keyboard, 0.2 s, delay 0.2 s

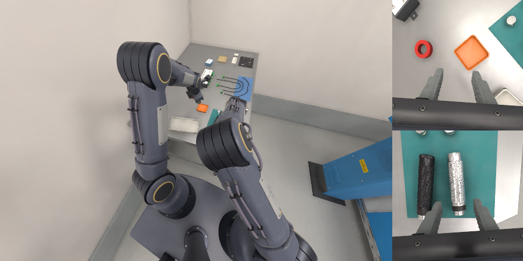R 177 605 433, 6 97 25, 97 0 -24, 50. L 6 557 606, 12 90 43, 45 33 -83, 46. Camera 678, 0 83 55, 100 0 0

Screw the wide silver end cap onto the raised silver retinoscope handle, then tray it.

R> d1 f8 w2
